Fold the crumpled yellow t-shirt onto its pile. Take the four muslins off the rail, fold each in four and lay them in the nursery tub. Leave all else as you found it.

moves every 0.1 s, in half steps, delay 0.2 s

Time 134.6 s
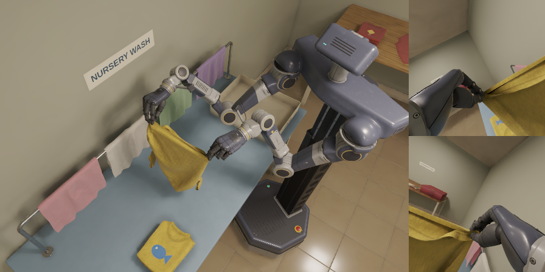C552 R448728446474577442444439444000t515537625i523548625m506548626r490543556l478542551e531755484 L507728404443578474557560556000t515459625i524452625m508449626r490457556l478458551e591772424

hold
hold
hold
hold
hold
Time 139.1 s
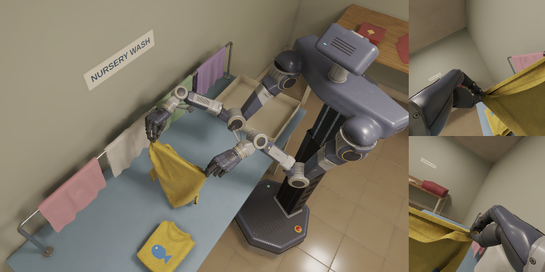C552 R448759445474577442444439444000t515537625i523548625m506548626r490543556l478542551e543770486 L507759403443578474557560555000t515459625i524453625m508449626r490457556l478458551e613785417

R531556539 L533556541500502500500
R529556538 L531556539500502500500
R529554538 L529556536500502500500
R529554536502502500500 L527556536
R527554536 L528554534
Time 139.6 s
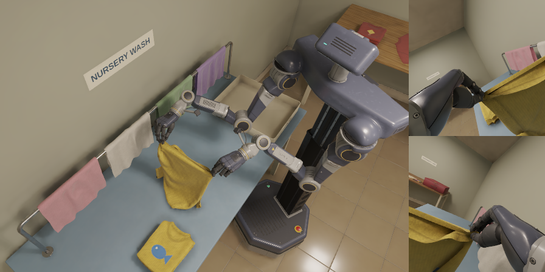C552 R455775456473577442443439444000t515537625i523548625m506548626r490543556l478542551e554778491 L515775414442578475558561554000t515459625i524453625m508449626r490457556l478458551e626789414

R529552536500500500500 L529554536500502500500
R531552539 L531552539
R531550539 L531552539500502498500
R531550539 L531552539
R531550541 L531550541500502500500
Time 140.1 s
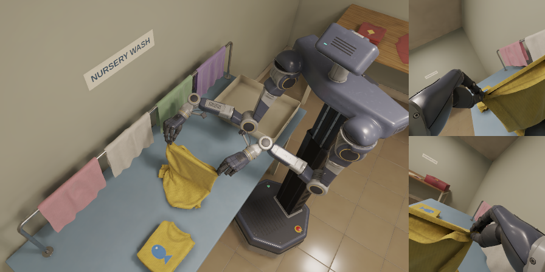C552 R463790466473578443443439445000t515537625i523548625m506548626r490543556l478542551e563784495 L522790425441578476559561553000t515459625i524453625m508449626r490457556l478458551e634789411

R531550541 L531550541
R531548541500502500500 L531550541
R531548541 L531548541500502498500
R531548541 L533548541
R531548541502500498500 L533548541502502498500
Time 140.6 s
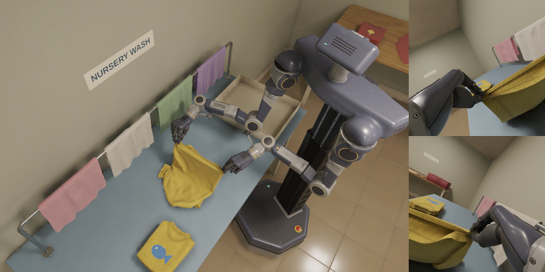C552 R471805478472577443442439445000t515537625i523548625m506548626r490543556l478542551e570786498 L530805436441578477560561553000t515459625i524453625m508449626r490457556l478458551e636789410

R533548541 L531548541502502498500
R533548541502500498500 L533548541502502498500
R532548543 L533548541502502498500
R532546543502500498500 L532546543500502498500
R534544543 L534546545500502498500
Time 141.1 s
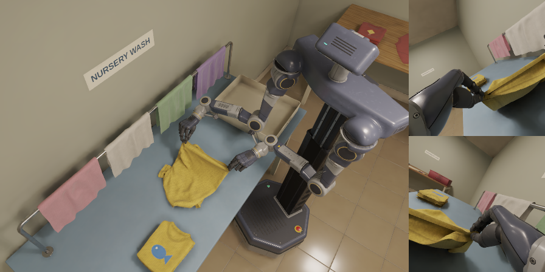C552 R479819490473578444442441445000t515537625i523548625m506548626r490543556l478542551e573787500 L539818448442579479561559552000t515459625i524453625m508449626r490457556l478458551e633789411

R534542545502500498500 L534544545503502496500
R534540545 L534540545
R534538545 L536538545500502498500
R536536547502500498500 L538538548
R536534547 L538536548500502498500
